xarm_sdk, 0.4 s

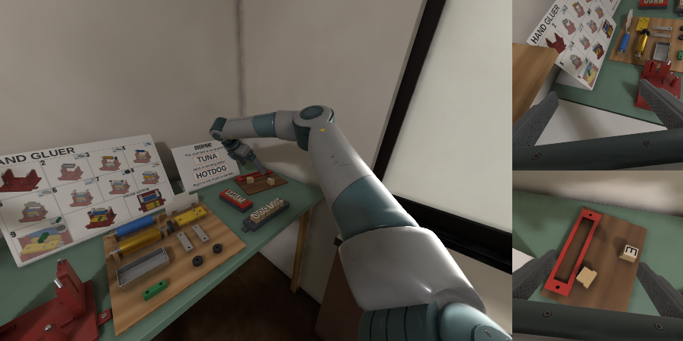R 740 -512 92, 7 -61 -79, -99 -11 0, 128. L 610 372 324, 42 -61 -67, -86 -50 -7, 128. Base. Head -38 25. Camera 128 -56 435, 71 -55 -43, -61 -79 0
right.set_servo_cartesian([739.7, -511.6, 92.2, 180.0, -38.2, -83.5])
right.set_gripper_position(847)
left.set_servo_cartesian([610.5, 371.8, 324.1, -173.9, -47.6, -64.1])
left.set_gripper_position(850)
base.move(0.0, 0.0, 0.0)
head.move(-37.8, 25.1)

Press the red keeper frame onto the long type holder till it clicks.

right.set_servo_cartesian([742.9, -508.3, 83.5, 180.0, -33.5, -65.3])
right.set_gripper_position(321)
left.set_servo_cartesian([610.5, 371.8, 324.0, -173.8, -47.5, -64.2])
